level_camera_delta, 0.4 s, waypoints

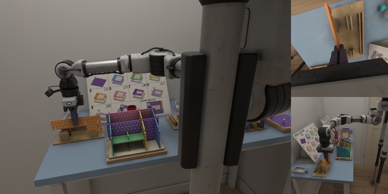R -311 356 700, -2 100 -1, -21 0 98, 3. Base. Camera 443, -2 34 94, 100 5 0

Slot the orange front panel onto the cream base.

R513438500500500500497 B500500500
